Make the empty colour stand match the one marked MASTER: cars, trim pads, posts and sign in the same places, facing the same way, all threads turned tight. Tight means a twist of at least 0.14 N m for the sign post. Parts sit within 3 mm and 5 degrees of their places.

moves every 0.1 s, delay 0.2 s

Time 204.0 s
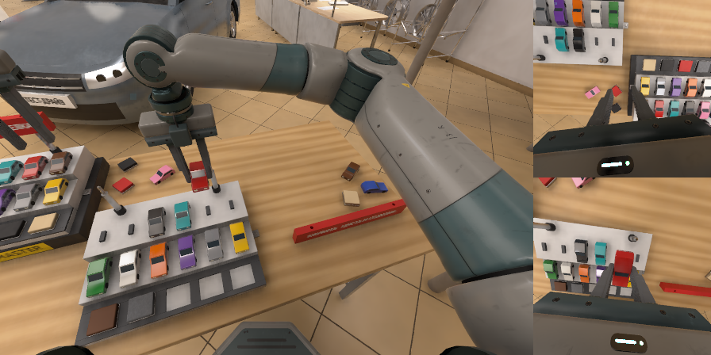C548 R456596336500600501596499527037e541540340 L369574345500600500411500455042e339542274 E500548

R501562498
R501547498
R501528499
hold
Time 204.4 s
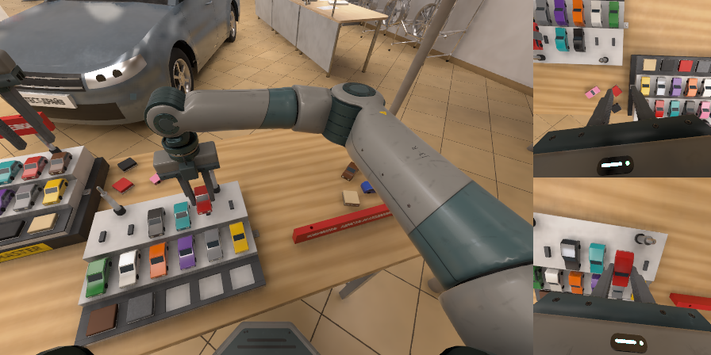C548 R455619335500600500596500528037e540555340 L369574345500600500411500455042e338542274 E500548

hold
hold
hold
hold
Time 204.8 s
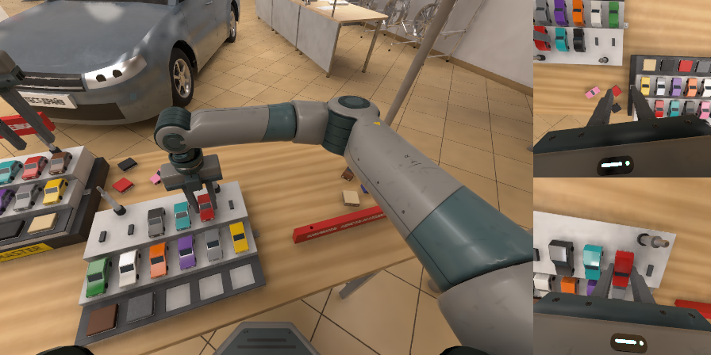C548 R455626335500600501596500528037e540560340 L369574345500600500411500455042e338542274 E500548

R502499499500499500500
R502500499
R502502499e500498500
R502504499e500499500
R501505499e498503499
R501506499e498506499
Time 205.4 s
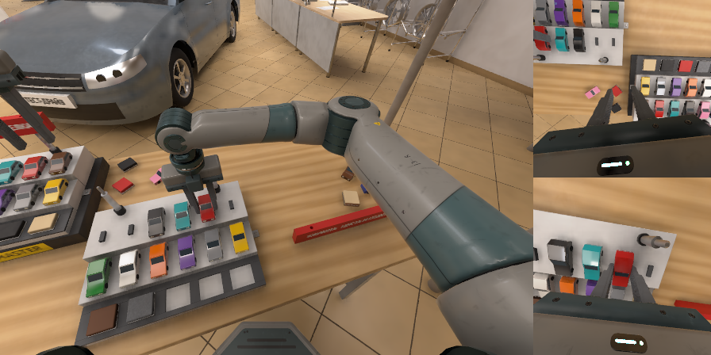C548 R455627335500600500596500529037e540560340 L369574345500600500411500455042e338542274 E500548

R501507499e498506499
R501506499
hold
hold
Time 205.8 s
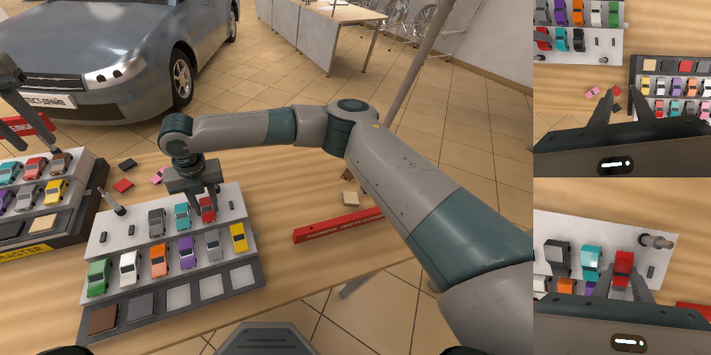C548 R455630335500600500596500529037e540561340 L369575345500600500411500455042e338542274 E500548

R501499499500500500515
hold
hold
R501499499
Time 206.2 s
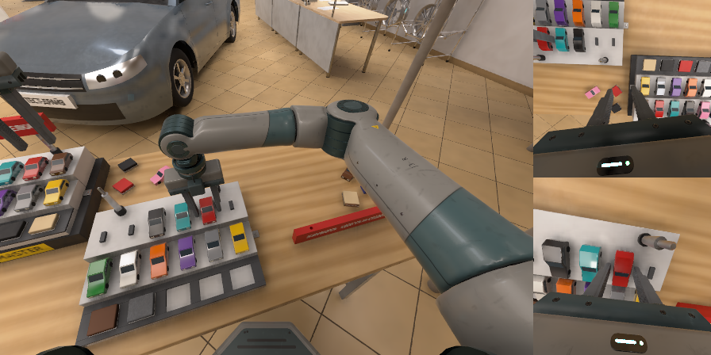C548 R455630335500600500596500529052e540562340 L369575345500600500411500455042e338542274 E500548

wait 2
R501490499
R501480499
R503465500
R508456502500502500500
R520460508500505500500
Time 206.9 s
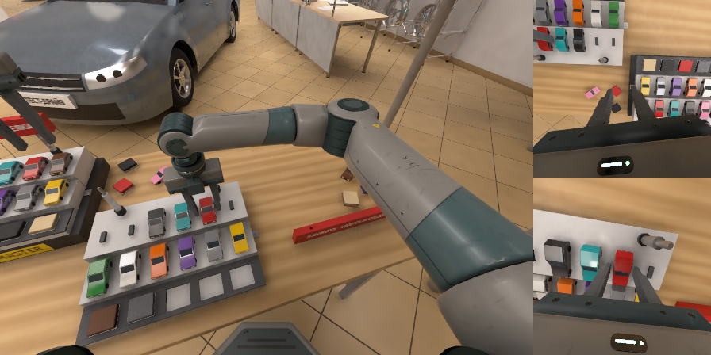C548 R455628335500600500596500529052e540560340 L369575345500600500411500455042e338542274 E500548

R535472513500508500518
R553488521500511500500
R566500527500515500500e563499504
R575508531499517500500 Le500500500
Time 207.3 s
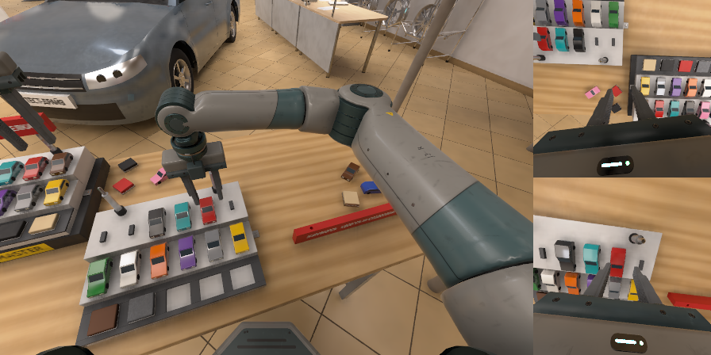C548 R460616338500600501597500525061e545554341 L369575345500600500411500455042e338542274 E500548

R579511533499518500500
R581511534500518500500
R581513533500518500500
R581513533500518499500
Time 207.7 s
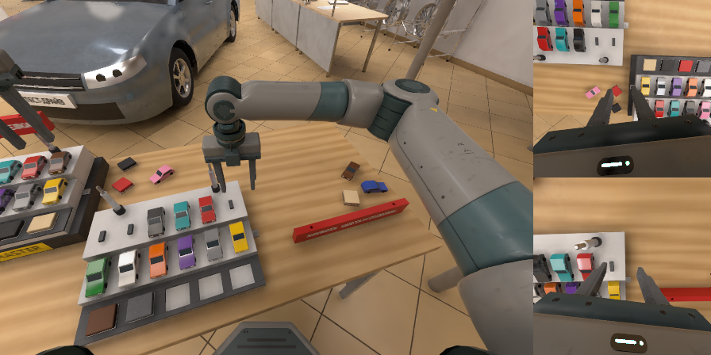C548 R481617347500600500600500509070e567553341 L369574345500600500411500455042e338541274 E500548

R581512534500519499500
R582512534500519499500
R582512534500519500500
R582512533500518500500
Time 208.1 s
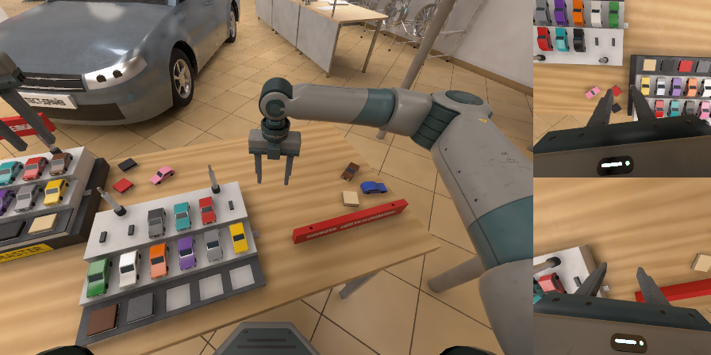C548 R507622357500600500599500489070e589556337 L368575345500600500411500455042e338542274 E500548

R582512533500518500500
R581512533500518499500
R581513534500518499500e538504477
R581512534501519499500e534502478
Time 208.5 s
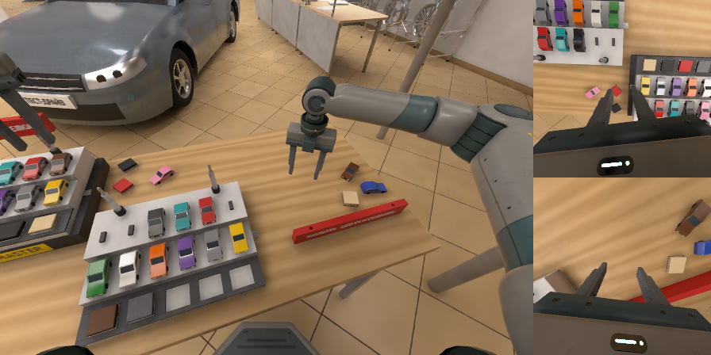C548 R532626368499600500595501469070e608559329 L368575345500600500411500455042e338542273 E500548

R581512534501519499500e530502479
R577512532501518500500e525502482
R571511529501516500500
R557509523501512500500
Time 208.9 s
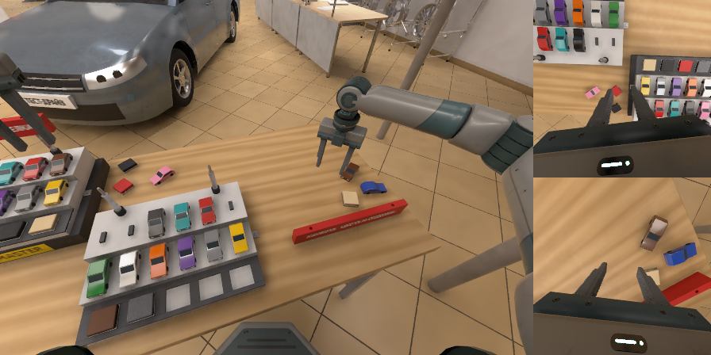C548 R557630379500600499587500450070e620561321 L368575345500600500411500455042e337542273 E500548

R542505517501509499500
R526503509
hold
hold
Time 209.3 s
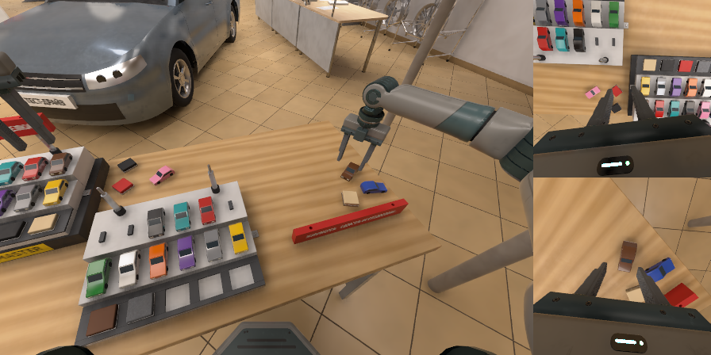C548 R577633387499600500578500438070e625561317 L368575345500600500411500455042e337542273 E500548

hold
hold
hold
R500505500500501500500
R500512500500502500500
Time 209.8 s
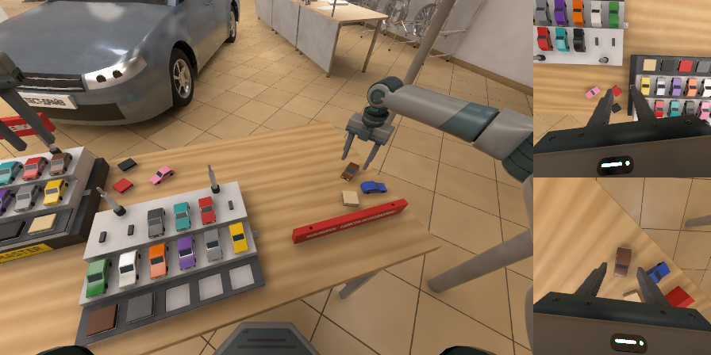C548 R580633388500600500577500436070e626561316 L368575345500600500411500455042e337542273 E500548

R500523500500503500500
R500530499
R500530499
R500526499
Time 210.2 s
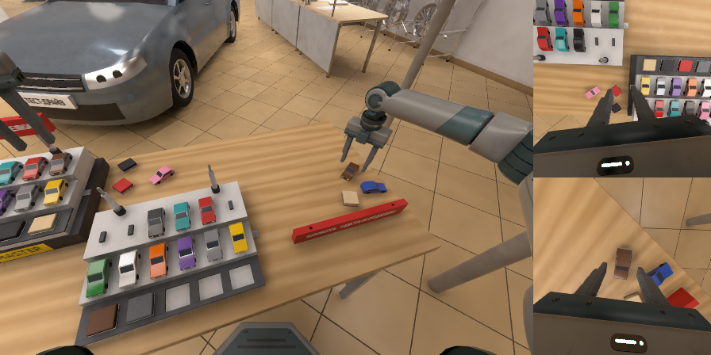C548 R580638389500600500575500434070e625563316 L368575345500600500411500455042e337542274 E500548

R500516499
hold
R501502499
hold
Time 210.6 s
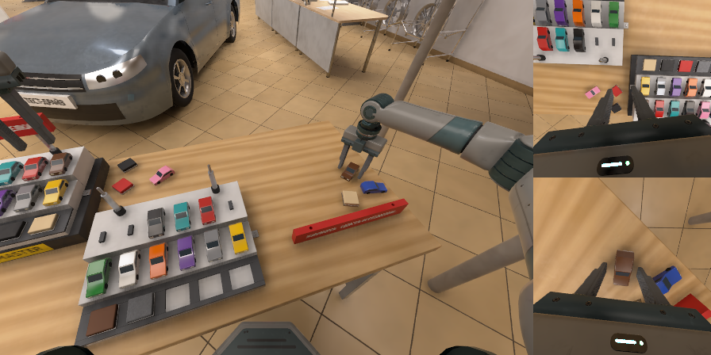C548 R580646388500600500575500434070e624567316 L368575345500600500411500455042e337542273 E500548

hold
R501499499500500500460
R501499499500500500460
R501499499500500500460
R501499499500500500462
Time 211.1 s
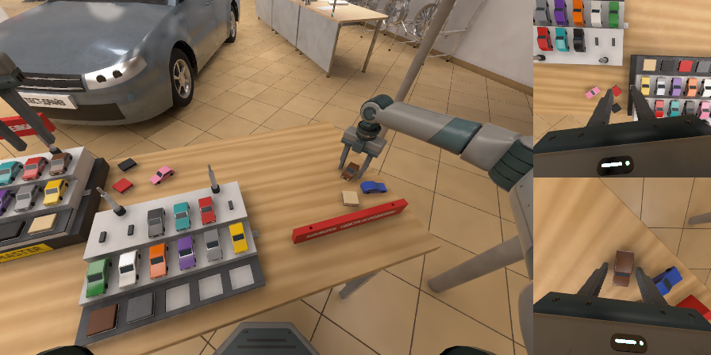C548 R580646388500600500575500434050e624568316 L368575345500600500411500455042e337542273 E500548

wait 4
R498490498
R493480496500498501500e499489503
R479469490500494501500
R464462482500490500500
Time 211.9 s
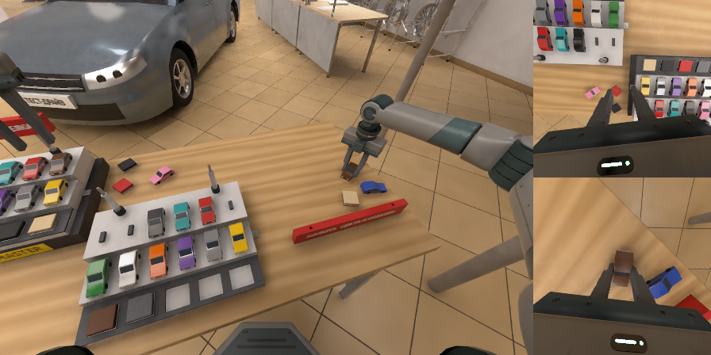C548 R580646388500600500575500434037e624567316 L368575345500600500411500455042e337542273 E500548

R447461474500486500500
R435461469500482500500
R428463466499480500500e476484519
R425463464499479500500
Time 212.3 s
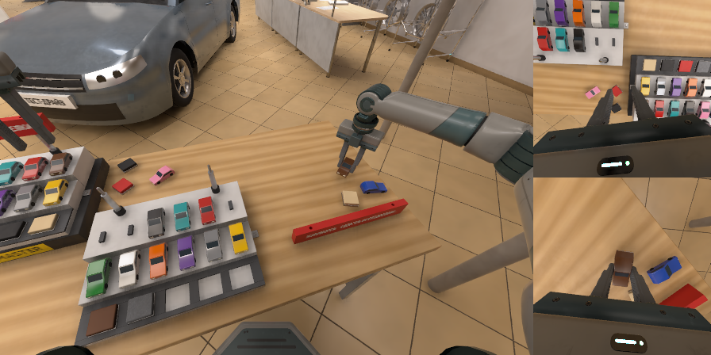C548 R570636384500600501580500440037e624562318 L368575345500600500411500455042e337542273 E500548

R424464463499480500500
R424464463499479500500
R424464463499479501500
R424463464500479501500e451480526
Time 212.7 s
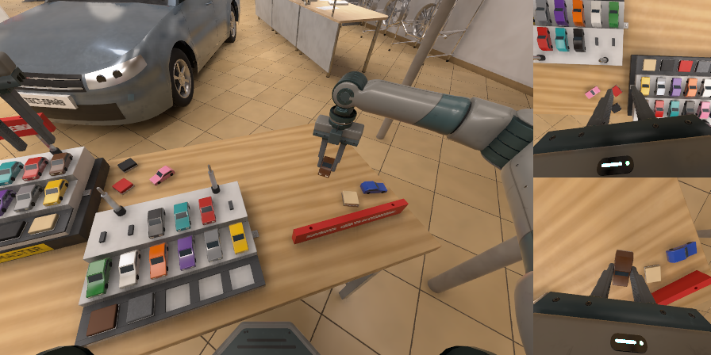C548 R547624374500600501591500459037e616557324 L368575345500600499411500455042e338542273 E500548

R425463463500479501500
R425463463500480500500
R425464463499480500500
R425464463499480500500
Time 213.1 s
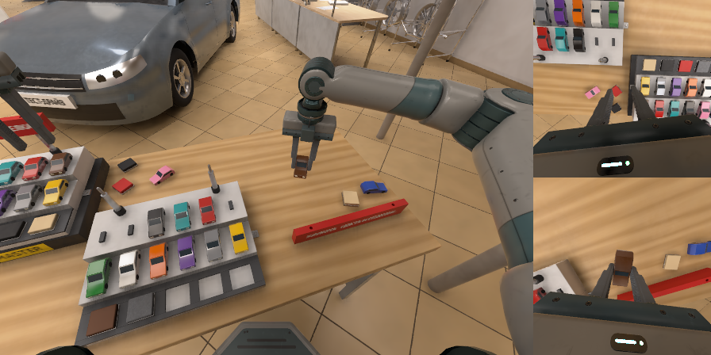C548 R523613363500600501598500481037e602551332 L368575345500600500411500455042e338542274 E500548

R424464464500479501500
R425464464500479501500
R430467466500480501500
R436473468500482500500e436481504
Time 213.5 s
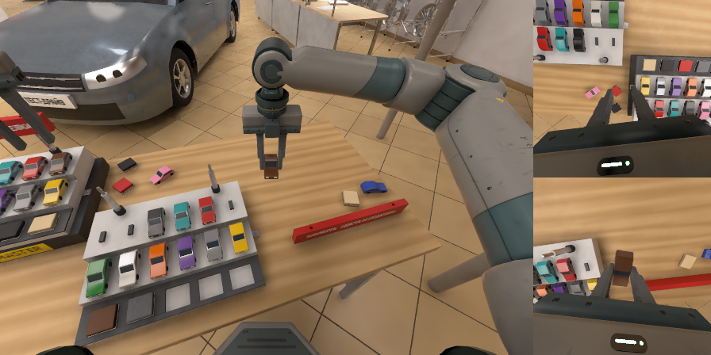C548 R499601352500600500600500503037e582544339 L368574345500600500411500455042e338542274 E500548

R450491475500486500500e448492502
R464511481500490501500e464503501
R479538489500494501500e480523502
R491559494
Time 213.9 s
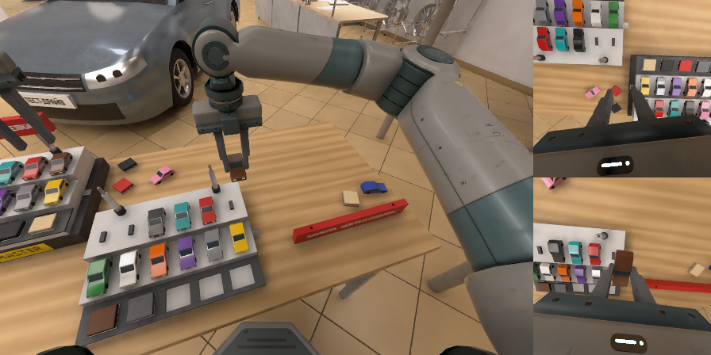C548 R477593343501600500597499524037e561539341 L368575345500600500411500455042e338542274 E500548

R497570497
R500572498
R500561498
R500546498
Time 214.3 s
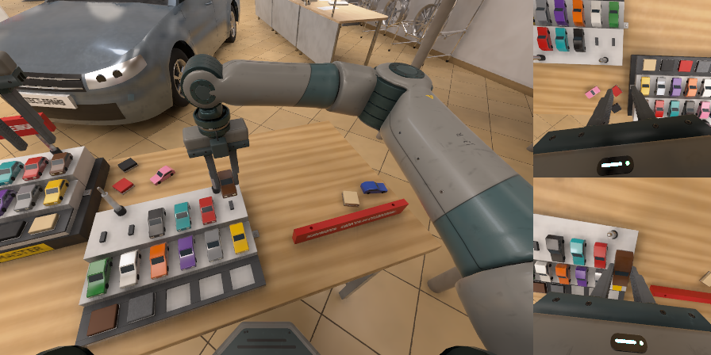C548 R472608341500600500596500529037e557548342 L369575345500600500411500455042e338542274 E500548

R501527498
hold
hold
hold
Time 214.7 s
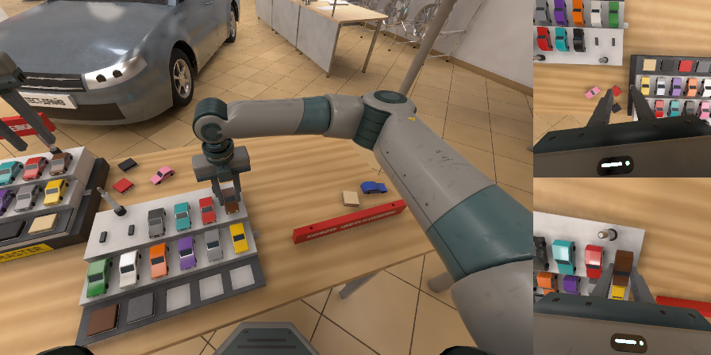C548 R472625340500600500596500529037e557558341 L368575345500600500411500455042e338542274 E500548

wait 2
R501500500
R501501500
R501503500
R501505500
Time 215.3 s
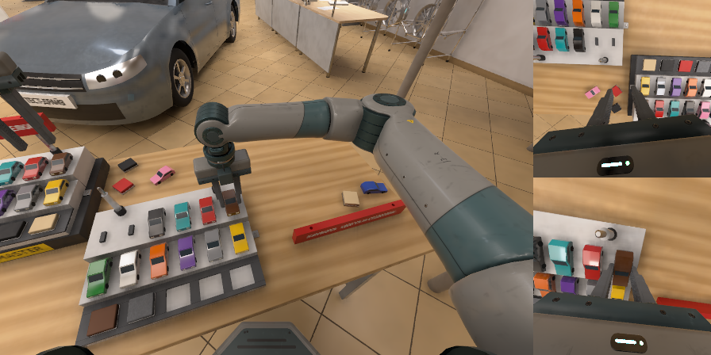C548 R472627340500600500596500529037e557559341 L368575345500600500411500455042e338542274 E500548

R501506499
R501507499
R501507499
hold
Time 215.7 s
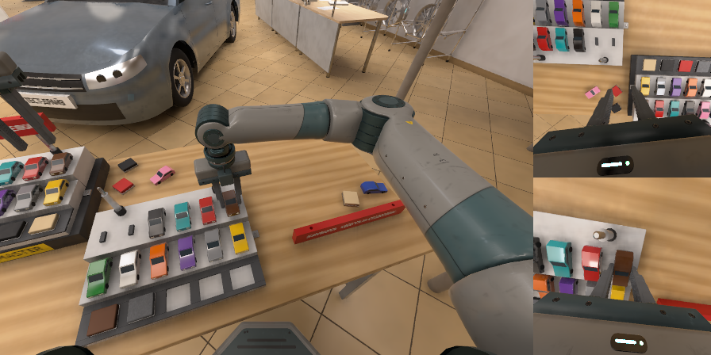C548 R472628341500600500596500529037e557560341 L368575345500600500411500455042e338542274 E500548

R501499499
hold
hold
hold
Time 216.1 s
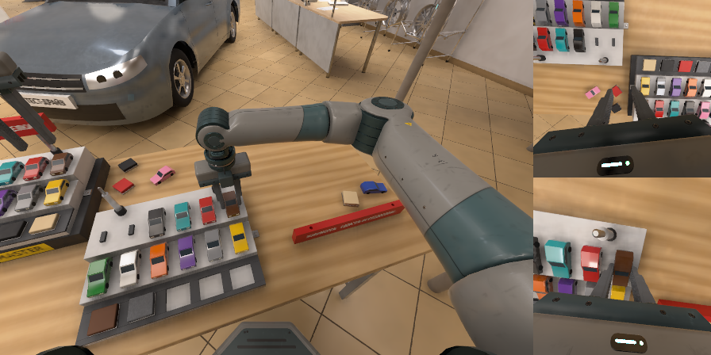C548 R472629341500600501596500529037e557561342 L368575345500600500411500455042e338542274 E500548

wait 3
R501501499
R501502499
hold
R501503499
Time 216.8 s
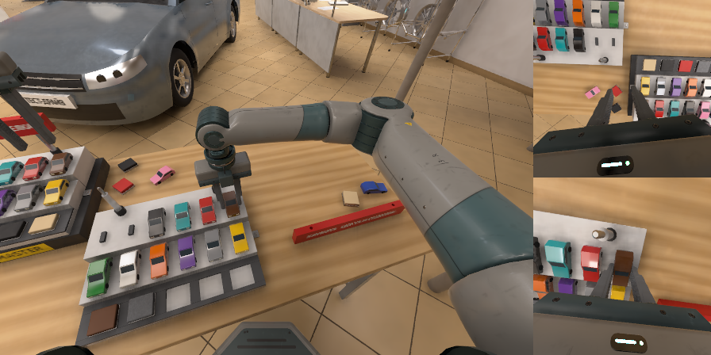C548 R472629341500600500596500529037e557561341 L368575345500600500411500455042e338542274 E500548

hold
R501502499
hold
hold
hold
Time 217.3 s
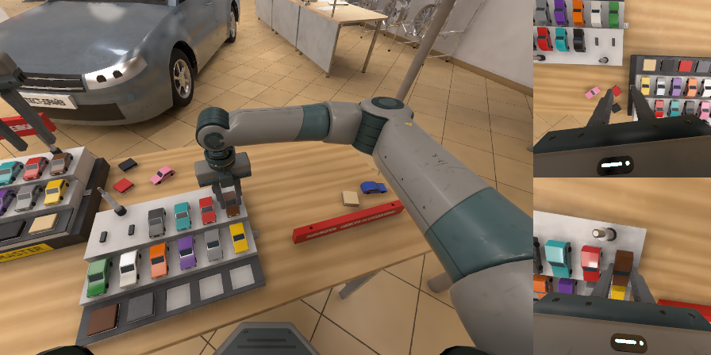C548 R472629341500600501596500529037e557561341 L368575345500600500411500455042e338542274 E500548

R500502499
R500502500
R501502501
R502502500
hold
R502503499
hold
R503502499
R502502498
hold
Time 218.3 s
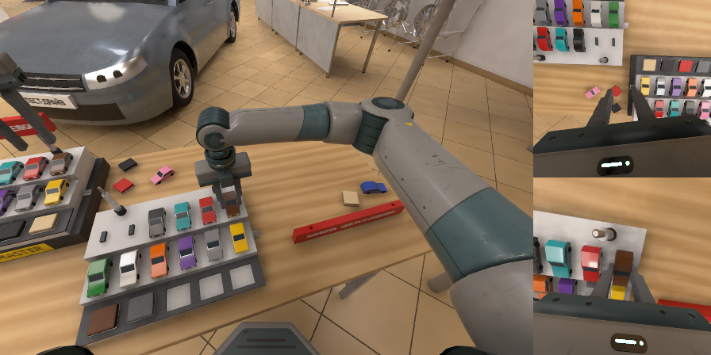C548 R472629341500600501596500529037e557561341 L368575345500600500411500455042e338542274 E500548

R501502497
R500502498
hold
R500503498
R499502498
R499502499
R499503500
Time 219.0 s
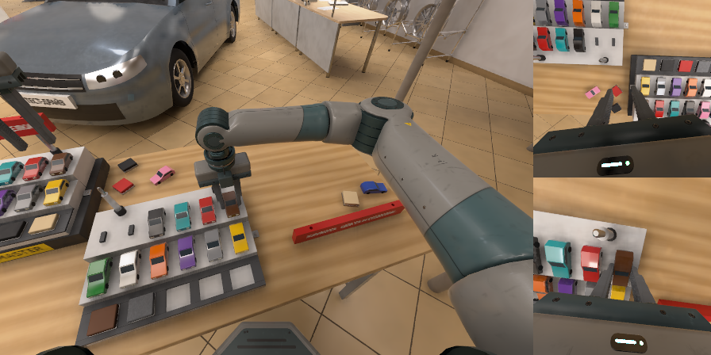C548 R472629341500600501596500529037e557561341 L368575345500600500411500455042e338542274 E500548

hold
R500502501
R501502502
hold
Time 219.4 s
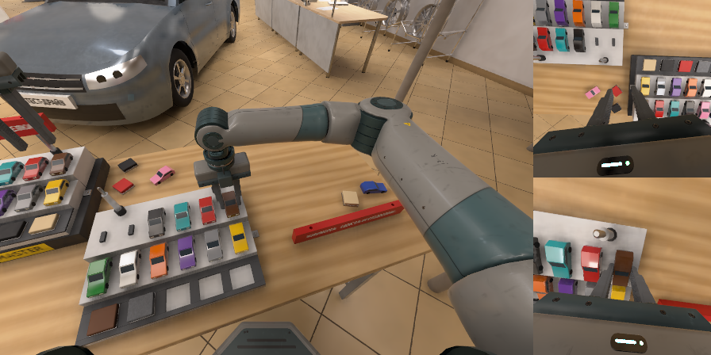C548 R471629341500600501596500529037e556561342 L368575345500600500411500455042e338542274 E500548

hold
R502503503
R503502503
R504502503
R504502502
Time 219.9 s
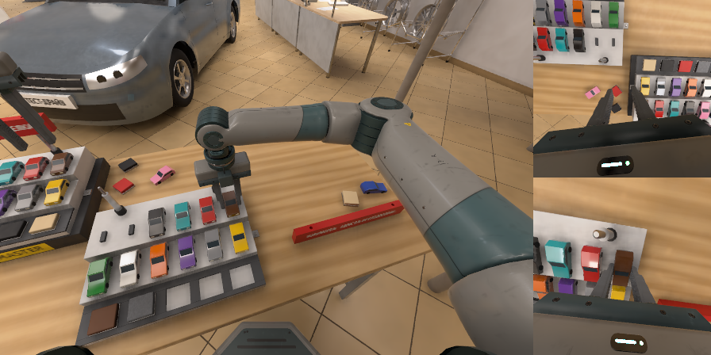C548 R472629341500600500596500529037e557561342 L368575345500600500411500455042e338542274 E500548

hold
R505503502
R505502501
R505502500
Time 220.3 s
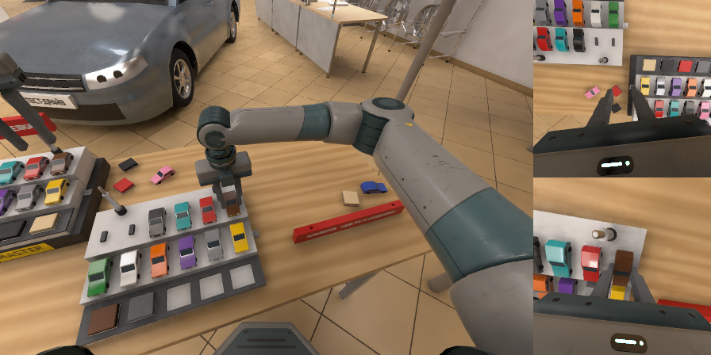C548 R472629341499600500596501529037e558561342 L368575345500600500411500455042e338542274 E500548

hold
R505503499
R505502498
R505502497
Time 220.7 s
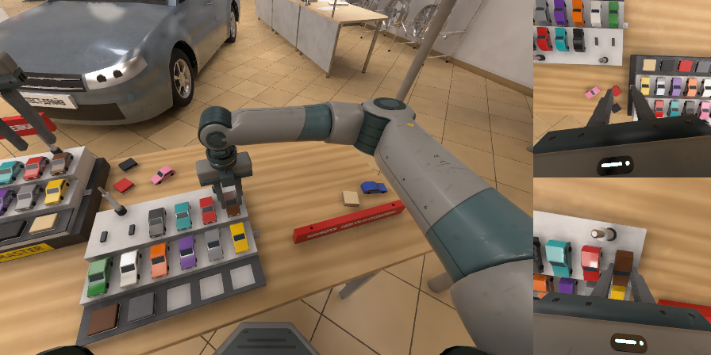C548 R472629341499600500596501529037e558561341 L369575345500600500411500455042e338542274 E500548

R504502497
R503503497
hold
R502502496
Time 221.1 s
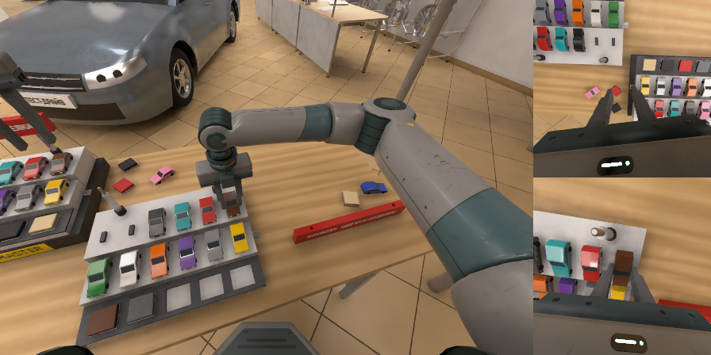C548 R472629340499600501596501529037e559561341 L369575345500600500411500455042e338542274 E500548

R503502498
hold
R502503499498501499500
hold
hold
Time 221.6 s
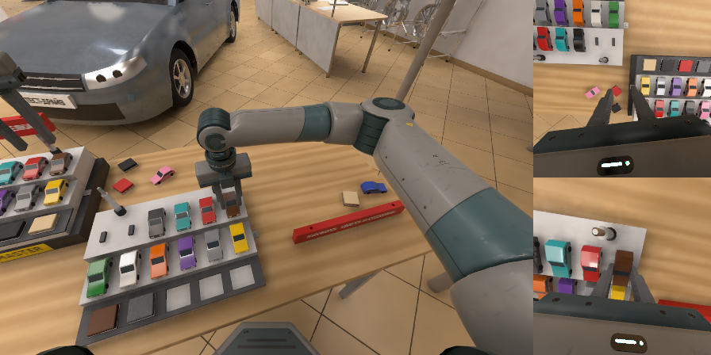C548 R472629340499600501596500529037e558561341 L369575345500600500411500455042e338542274 E500548

hold
R500503498
R499502498
R499502499
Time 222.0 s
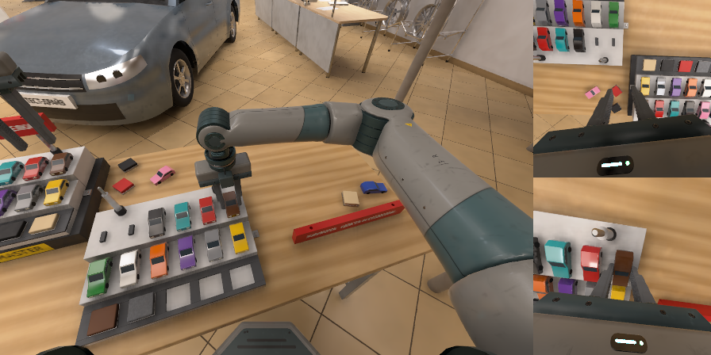C548 R472629341499600501596500528037e557561341 L368575345500600500411500455042e338542274 E500548

R498503499
R498503500499500500500
R498502500
R498502501
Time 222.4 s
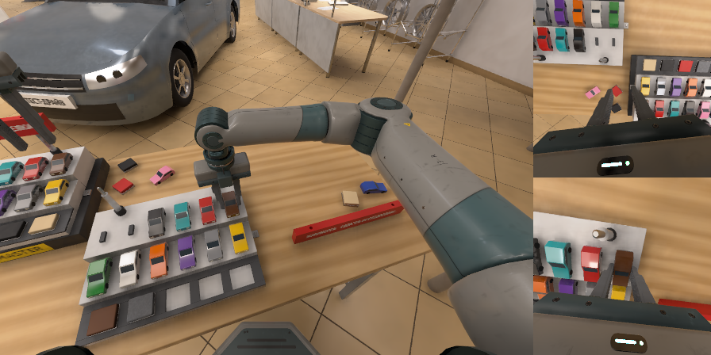C548 R471629341500600501596500528037e556561341 L368575345500600500411500455042e338542274 E500548

hold
R498502502
R498502503
R499502502
R500502501
R502502500500500501500
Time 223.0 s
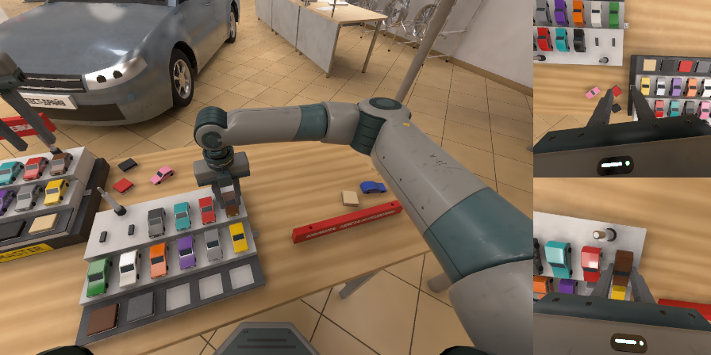C548 R471629341500600500596499528037e556561342 L368575345500600500411500455042e338542274 E500548

R503502499500499501500
R504502498
R505502497
R505501496
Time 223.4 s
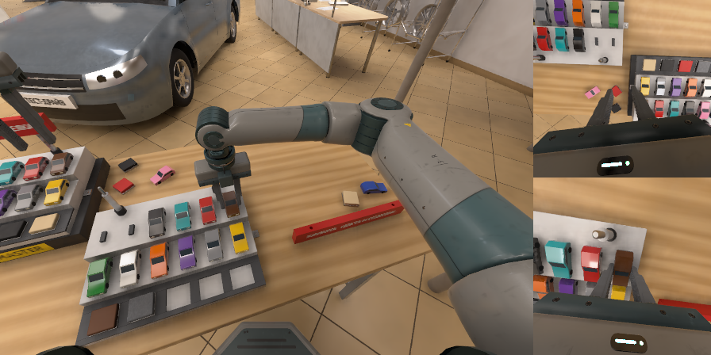C548 R472629341500600500596500528037e557561341 L368575345500600500411500455042e338542274 E500548

R503502497
R501502499
hold
R501503499
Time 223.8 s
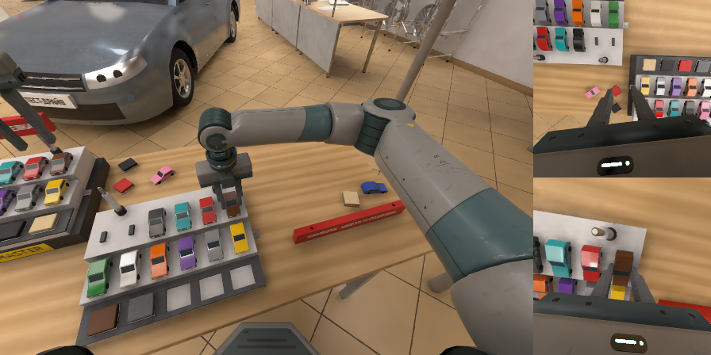C548 R472629340499600501596501529037e558561341 L369575345500600500411500455042e338542274 E500548

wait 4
R502502499
R503502500
R504502499
hold
R505502499
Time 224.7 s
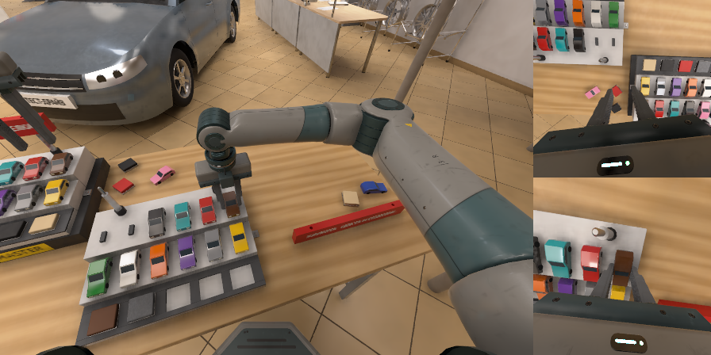C548 R472629341499600501596500529037e558562341 L368575345500600500411500455042e338542274 E500548

R506503499
R507502499
R508503498
R509502498
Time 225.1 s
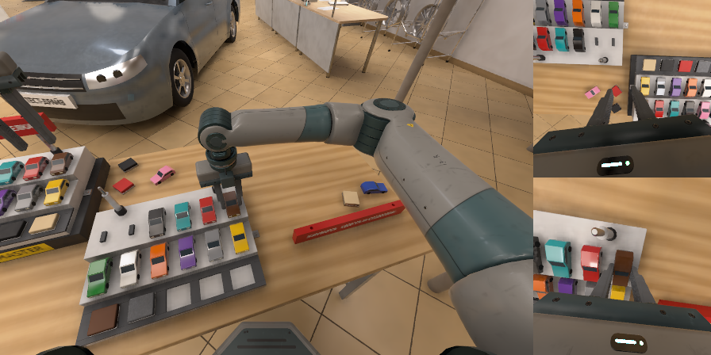C548 R472629341499600501596501529037e559562341 L369575345500600500411500455042e338542274 E500548

R508503497
R505503498499500498500
R503503498500501499500
R502503499501501500500
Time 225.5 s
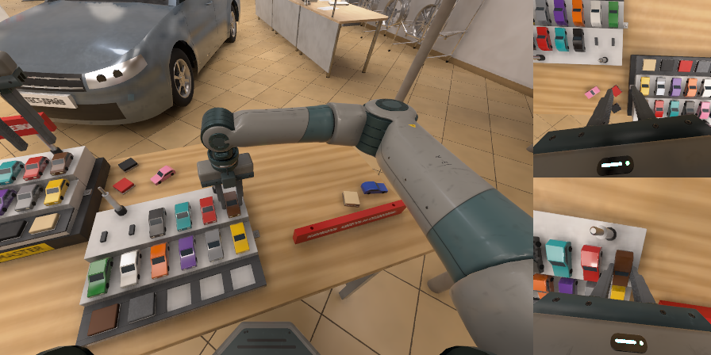C548 R473629340497600501596502529037e560562341 L369575345500600500411500455042e339542274 E500548

R501501499
R500500500500501500500
R501499499
R502500499499500500500
